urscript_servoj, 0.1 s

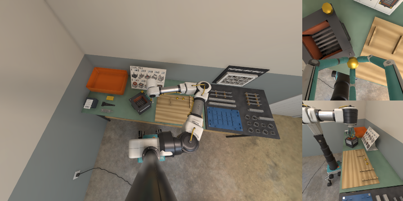R joints 87 34 -96 125 84 -86 -157, 448 -37 1018, 0 0 -100, -36 -93 0, 25, tips 0 -18 199, 16 9 199, -17 9 199. Torso joints 474. Base. Camera 37 -9 1975, 39 -2 -92, -7 -100 0
servoj([1.5198, 0.5919, -1.6720, 2.1861, 1.4598, -1.4939, -2.7393])
rq_move(219)
set_thumb([0.000, -0.018, 0.199])
set_index([0.016, 0.009, 0.199])
set_middle([-0.017, 0.009, 0.199])
set_torso([0.474])
set_base([0.000, 0.000, 0.0000])

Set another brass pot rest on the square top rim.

servoj([1.5092, 0.5716, -1.6796, 2.1745, 1.4460, -1.4800, -2.7689])
rq_move(241)
set_thumb([0.000, -0.007, 0.195])
set_index([0.002, 0.000, 0.194])
set_middle([-0.001, 0.000, 0.193])
